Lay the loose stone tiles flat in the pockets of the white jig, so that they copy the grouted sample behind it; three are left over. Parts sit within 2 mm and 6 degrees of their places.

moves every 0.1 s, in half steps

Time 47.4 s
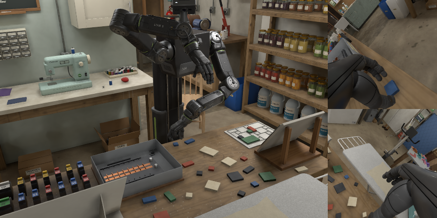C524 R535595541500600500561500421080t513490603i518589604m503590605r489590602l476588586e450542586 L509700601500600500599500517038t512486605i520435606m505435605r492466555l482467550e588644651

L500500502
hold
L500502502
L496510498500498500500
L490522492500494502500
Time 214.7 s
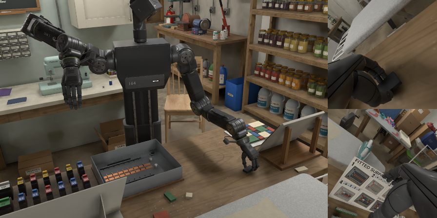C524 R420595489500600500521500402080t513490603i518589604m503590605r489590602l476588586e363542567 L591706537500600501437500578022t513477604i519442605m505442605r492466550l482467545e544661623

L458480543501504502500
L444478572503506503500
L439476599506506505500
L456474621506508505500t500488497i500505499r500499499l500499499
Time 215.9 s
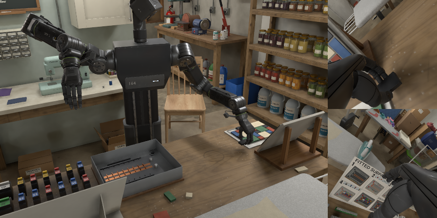C524 R420595489500600500521500402080t513490603i518589604m503590605r489590602l476588586e363542566 L599697586494599509447489584022t512477604i520442605m505442605r491465547l482465543e548645663

L618492591505508503500
L623494587505508503500
L624496583507508502500
L627498580507508502500
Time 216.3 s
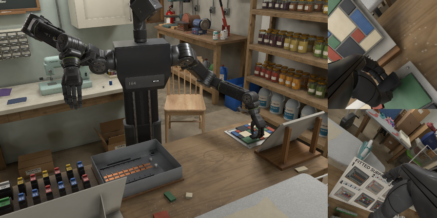C524 R420595489500600500521500402080t513490603i518589604m503590605r489590602l476588586e363542566 L618697600492599513451485586022t512477604i520442605m505442605r491465547l482465543e558636665

L628498576507508502500
L629500573507506502500
L626504570506506500500
L615506561506506500500
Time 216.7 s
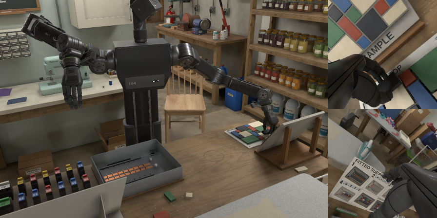C524 R421595489500600500521500402080t513490603i518589604m503590605r489590602l476588586e363542566 L638698612491598516455482587022t512477604i520442605m505442605r491465547l482465543e569632659

L598510551506506500500
L571512536
L546512524
L525508514
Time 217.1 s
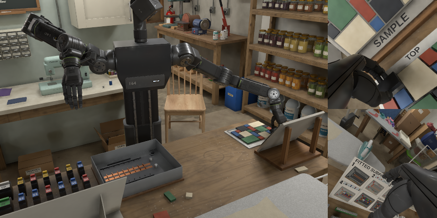C524 R421595489500600500521500402080t513490603i518589604m503590605r489590602l476588586e363542566 L650700617490598518457480588022t512477604i520442605m505442605r491465547l482465543e578629649

hold
hold
hold
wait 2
L496506499500502500500
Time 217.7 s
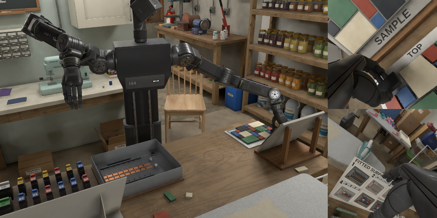C524 R421595489500600500521500402080t513490603i518589604m503590605r489590602l476588586e363542566 L651700618491598519457479588022t512477604i520442605m505442605r491465547l482465543e579629647

L496512499500504500500
L498516499
L498516499
L498512501
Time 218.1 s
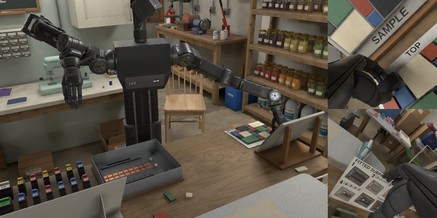C524 R421595489500600500521500402080t513490603i518589604m503590605r489590602l476588586e363542566 L650702617491598519458479589022t512477604i520442605m505442605r491465547l482465543e579630645

L498508501t501491498i500504500m500505499
Lt500497500i500501500m500502500
Lt500501500i500499500m500499500
Lt500501500
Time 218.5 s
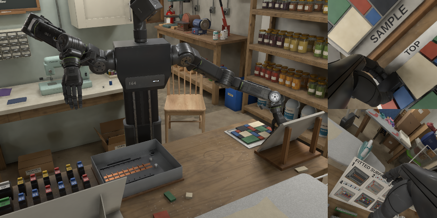C524 R421595489500600500521500402080t513490603i518589604m503590605r489590602l476588586e363542566 L650704617491598519458479589024t512478605i520441605m505441605r491465547l482465543e579630644

Lt500502500i500498500m500498500
Lt500502500i500498500m500498500
Lt500503500r500500501l500500501
Lr500500503
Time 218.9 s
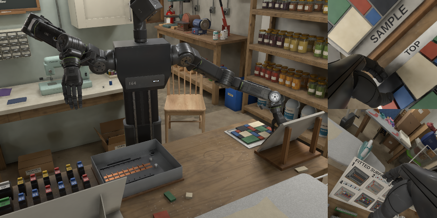C524 R421595489500600500521500402080t513490603i518589604m503590605r489590602l476588586e363542566 L650704617491598519458479589029t512480604i520439605m505439605r491465547l481465543e579630644

Lt500502500r500501503l501502504
Lr500501505l500501503
Lt501501500l501502503
Lr500500503l501501502
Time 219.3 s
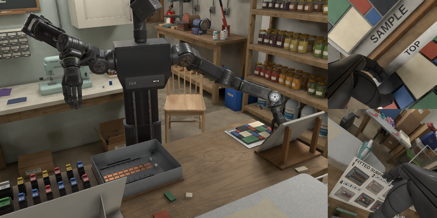C524 R421595489500600500521500402080t513490603i518589604m503590605r489590602l476588586e363542566 L650704617491598519458479589031t512482604i520439605m505439605r491466552l482467547e579630644

Ll501501502
Lr500500502
Lm500499500l500500501
Ll500500501
L498488501
L494476502l500499501
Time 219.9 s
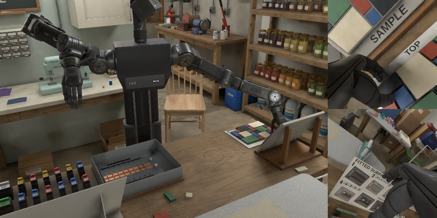C524 R421595489500600500521500402080t513490603i518589604m503590605r489590602l476588586e363542566 L650703617491598519458479589032t513483604i520439605m505438605r491466555l482468549e579630644

L478462504
L459452508498500499500
L429440512493500498500
L403430517491500496500
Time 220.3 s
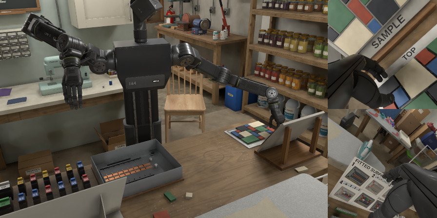C524 R421595489500600500521500402080t513490603i518589604m503590605r489590602l476588586e363542566 L646697618492598518458480589032t513483604i520439605m505438605r491466555l482467550e575629654

L387424520488500495500
L379420520488500495500e387508599
L375422521488500495500e383512584
L375422521489500497500
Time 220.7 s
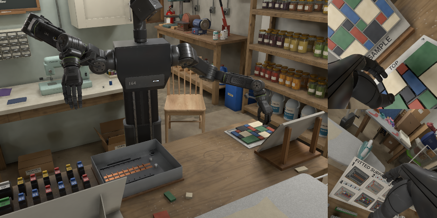C524 R420595490500600500521500402080t513490603i518589604m503590605r489590602l476588586e363542566 L628685620496599512458487590032t513483604i520439605m505438605r491466555l482467550e558630671

L375424521489500497500e377512558
L375426521489500497500e375516544
L374428519489500497500e373512536
L377430521489500497500
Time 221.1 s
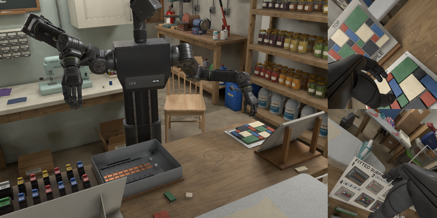C524 R420595489500600500521500402080t513490603i518589604m503590605r489590602l476588586e363542566 L609674623499600507457493590032t513483604i520439605m505438605r491466555l482467550e539632679

L388438518489500499500
L404446515491500498500
L428460510492500500500
L452472508
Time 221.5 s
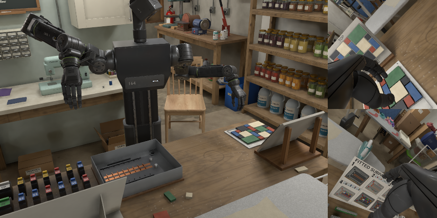C524 R420595490500600500521500402080t513490603i518589604m503590605r489590602l476588586e363542566 L593665625501600502457499590032t513483604i520439605m505438605r491466555l482467550e523630683

L472486504
hold
hold
hold
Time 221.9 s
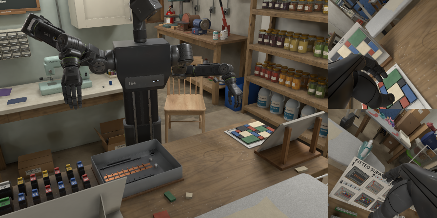C524 R420595490500600500521500402080t513490603i518589604m503590605r489590602l476588586e363542566 L590663625500600501457500590032t513483604i520439605m505438605r491466555l482467550e519629684

hold
hold
hold
hold
L502502499
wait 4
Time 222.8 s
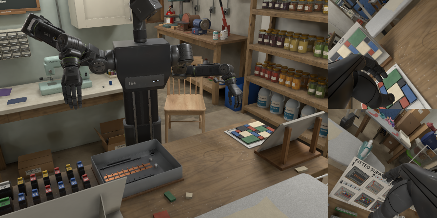C524 R420595490500600500521500402080t513490603i518589604m503590605r489590602l476588586e363542566 L590663625500600500457499590032t513483604i520439605m505438605r491466555l482467550e519629684

B501502504
B502505511
B503508520
B505511529
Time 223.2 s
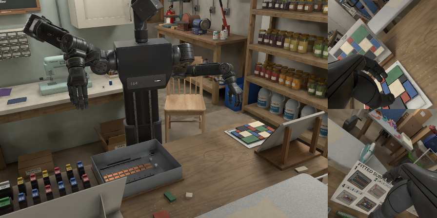C524 R428595487500600500525500403080t513490603i518589604m503590605r489590602l476588586e367542563 L592663630500600500454500589032t513483604i520439605m505438605r491466555l482467550e519629685

B506514537
B507518544
L502500502 B508521551
B509523558
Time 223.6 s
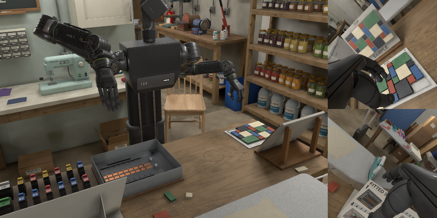C524 R455595482500600500538500407080t513490603i518589604m503590605r489590602l476588586e383542550 L599663646500600500442500581032t513483604i520439605m505438605r491466555l482467550e519629690

B510526565
B510528570
B511530574
B511531578
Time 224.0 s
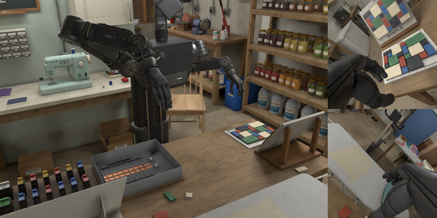C524 R498595482500600500556500417080t513490603i518589604m503590605r489590602l476588586e412542534 L604663672500600500426500568032t513483604i520439605m505438605r491466555l482467550e517629698

B512533581
B512534583
B512534585
B512534586
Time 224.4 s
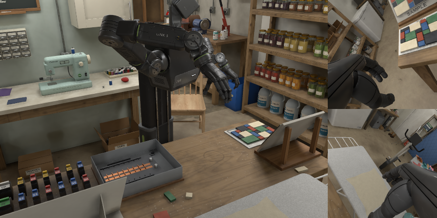C524 R547595493500600500575500434080t513490603i518589604m503590605r489590602l476588586e450542522 L603663703500600500412499548032t513483604i520439605m505438605r491466555l482467550e512629707

B512535585
B512534583
B512533581
B512531579
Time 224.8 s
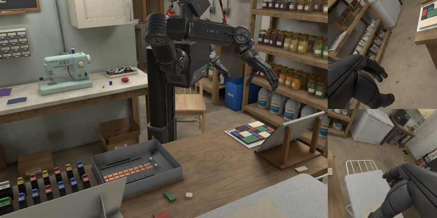C524 R591595516500600500589500454080t513490603i518589604m503590605r489590602l476588586e491542521 L595663733499600500403499525032t513483604i520439605m505438605r491466555l482467550e506629715

B511530575
B510528570
B510526564
B509524559
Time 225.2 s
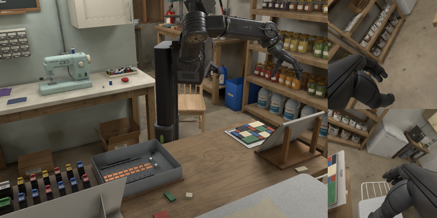C524 R623595542500600500596500472080t513490603i518589604m503590605r489590602l476588586e524542527 L583663756499600500400499505032t513483604i520439605m505438605r491466555l482467550e499629720

B508521552
B507518545
B506515537
B505512530
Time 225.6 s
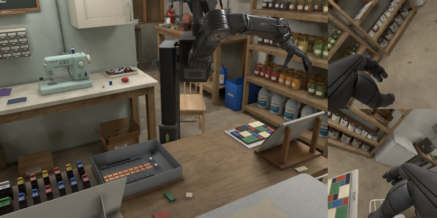C524 R640595562500600500599500485080t513490603i518589604m503590605r489590602l476588586e546542535 L573663769499600500400499492032t513483604i520439605m505438605r491466555l482467550e494629723

B503508521
B502505513
hold
hold
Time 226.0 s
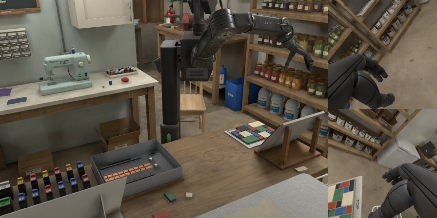C524 R643595567500600500599500488080t513490603i518589604m503590605r489590602l476588586e552542538 L570663772499600500401499489032t513483604i520439605m505438605r491466555l482467550e492629724

hold
hold
hold
hold
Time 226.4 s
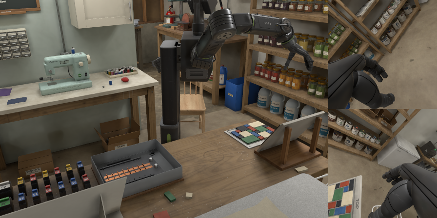C524 R643595567500600500599500488080t513490603i518589604m503590605r489590602l476588586e552542538 L570663772500600500401500489032t513483604i520439605m505438605r491466555l482467550e492629724

E497500
E483500
E459501
E428501
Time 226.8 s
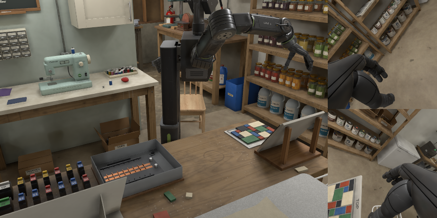C524 R643595567500600500599500488080t513490603i518589604m503590605r489590602l476588586e552542538 L570663772500600500401500489032t513483604i520439605m505438605r491466555l482467550e492629724

E398502
E371502
E351502
E338502
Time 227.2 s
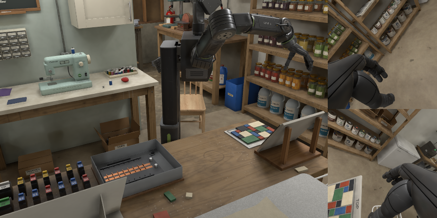C524 R643595567500600500599500488080t513490603i518589604m503590605r489590602l476588586e552542538 L570663772499600500401499489032t513483604i520439605m505438605r491466555l482467550e492629724

E334502
E338503
E350502
E369502
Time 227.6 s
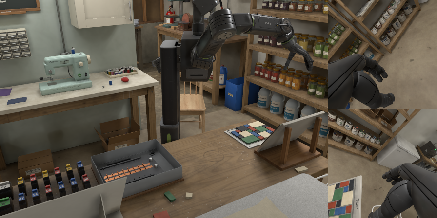C524 R643595567500600500599500488080t513490603i518589604m503590605r489590602l476588586e552542538 L570663772499600500401500489032t513483604i520439605m505438605r491466555l482467550e492629724

E394502
E425501
hold
hold
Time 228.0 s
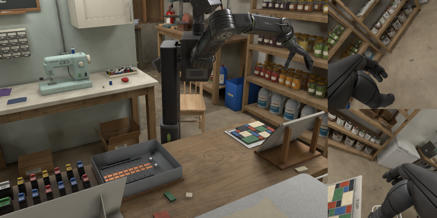C524 R643595567500600500599500488080t513490603i518589604m503590605r489590602l476588586e552542538 L570663772499600500401500489032t513483604i520439605m505438605r491466555l482467550e492629724

hold
hold
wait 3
R500502500 L500502500
R500512500e500512500 L500512500e500512500
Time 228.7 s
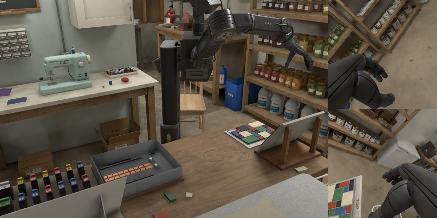C524 R643595567500600500599500488080t513490603i518589604m503590605r489590602l476588586e552542538 L570663772499600500401499489032t513483604i520439605m505438605r491466555l482467550e492629724

R498530501e500530500 L500530500e500530500
R498548501e500546500 L498550501e500548500
R498562501e502558499 L498562501e500558497
R500566500e502560499 L500568500e502562496
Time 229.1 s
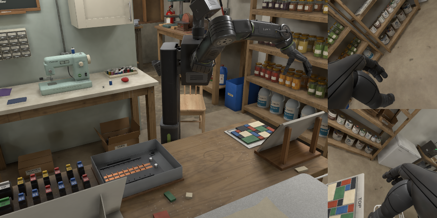C524 R643603567500600500599500488080t513490603i518589604m503590605r489590602l476588586e552548538 L570671772500600500401500489032t513483604i520439605m505438605r491466555l482467550e492635723

R500564500e502560499 L500564500e502560499
R500550500e498556501 L500550500e498556501
Re498542501 L500530500e498538504
hold
